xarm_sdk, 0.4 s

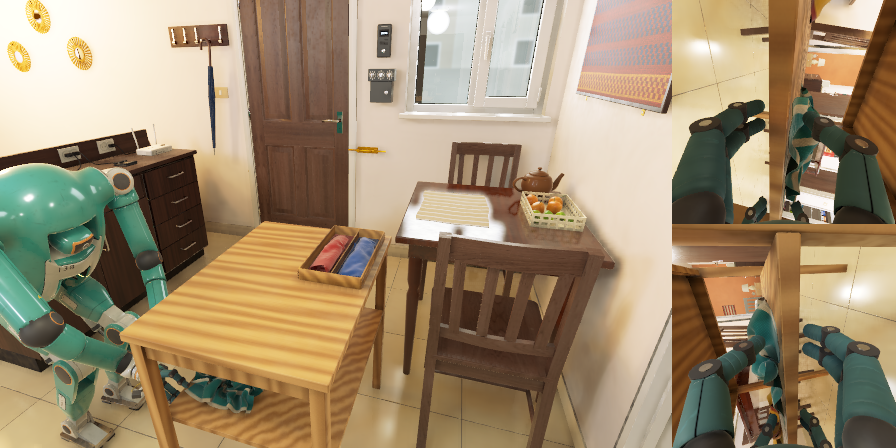R 573 -101 437, 98 -1 -21, -21 -1 -98, 41, tips 0 -30 145, 12 29 146, -12 28 146. L 583 71 433, 98 0 -20, 20 1 98, 42, tips 0 30 146, 12 -29 147, -12 -29 147. Base. Camera 1295 -756 1356, -29 87 -39, 95 31 -1
right.set_servo_cartesian([572.9, -100.8, 436.8, -102.1, -0.6, -90.2])
right.set_gripper_position(278)
right.move_thumb(0.0, -29.8, 145.2)
right.move_index(11.5, 28.8, 146.4)
right.move_middle(-11.5, 28.4, 146.2)
left.set_servo_cartesian([582.8, 70.7, 433.1, 101.4, 0.4, 90.0])
left.set_gripper_position(280)
left.move_thumb(0.0, 29.8, 145.7)
left.move_index(11.5, -29.0, 147.0)
left.move_middle(-11.5, -28.8, 146.6)
base.move(0.0, 0.0, 0.0)

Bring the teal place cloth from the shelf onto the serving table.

right.set_servo_cartesian([581.2, -99.9, 433.6, -102.2, -0.6, -90.2])
right.set_gripper_position(279)
right.move_thumb(0.0, -29.4, 145.2)
right.move_index(11.5, 28.5, 146.3)
right.move_middle(-11.5, 28.0, 146.1)
left.set_servo_cartesian([592.7, 70.3, 429.9, 101.5, 0.4, 90.0])
left.set_gripper_position(282)
left.move_thumb(0.0, 29.5, 145.7)
left.move_index(11.5, -29.3, 147.0)
left.move_middle(-11.5, -28.9, 147.0)
base.move(0.0, 0.1, 0.0)
